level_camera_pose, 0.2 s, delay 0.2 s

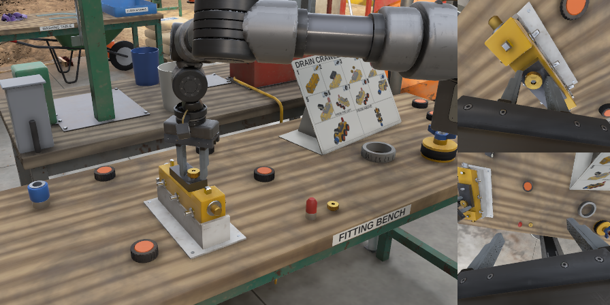R 149 200 1150, 0 100 0, 60 0 80, 110. L -85 486 939, 0 100 0, -94 0 33, 38. Base. Camera 1448, -1 42 91, 100 1 0
R537550538500600500560500580110 L479621485500600500406500533038 B500500500

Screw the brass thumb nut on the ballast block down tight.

L479621484500600500416500446038
